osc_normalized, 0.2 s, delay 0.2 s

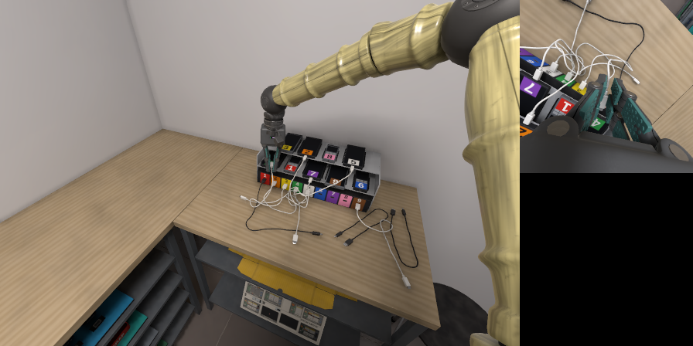R 802 -29 174, -9 1 -100, 7 100 0, 11. Base. Head 1 38. Camera 137 1 648, 79 1 -61, 2 -100 0

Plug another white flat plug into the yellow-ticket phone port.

[0.196, -0.083, -0.079, 0.005, 0.001, -0.115, 1.00, 0.000, 0.000, 0.000, 0.000, 0.000]
